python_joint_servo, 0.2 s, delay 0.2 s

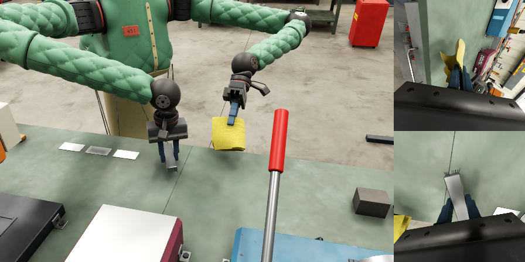R joints 108 41 -120 104 -81 69 -103, 777 -193 46, 0 0 -100, -33 -95 0, 30. L joints 81 45 -88 115 -122 41 121, 800 18 110, 51 -61 -61, 40 -47 79, 4. Torso joints 673. Camera 1492 -519 636, -72 43 -54, 52 85 -2
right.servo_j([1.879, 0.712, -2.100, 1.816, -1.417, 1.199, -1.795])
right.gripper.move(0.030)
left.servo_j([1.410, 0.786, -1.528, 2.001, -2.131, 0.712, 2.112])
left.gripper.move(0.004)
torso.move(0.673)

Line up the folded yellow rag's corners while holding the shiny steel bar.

right.servo_j([1.881, 0.713, -2.099, 1.817, -1.416, 1.200, -1.795])
right.gripper.move(0.000)
left.servo_j([1.483, 0.673, -1.541, 1.864, -1.989, 0.779, 2.029])
left.gripper.move(0.000)
